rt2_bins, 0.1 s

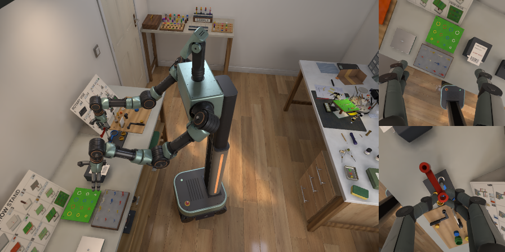R 645 -201 204, 3 -2 -100, 70 -71 4, 12, tips 0 -15 145, 12 14 147, -12 13 146. L 655 238 323, 29 0 -96, 0 -100 0, 126, tips 0 75 145, 12 -74 147, -12 -74 147. Base. Camera 324 923 1384, -16 -64 -75, -97 24 0

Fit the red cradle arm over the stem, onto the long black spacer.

0 127 128 126 131 127 127 255 128 128 128 128 128 128 128 128 128 128 128 128 128 128 128 0 128 128 128 128 128 128 128 128 128 128 128 128
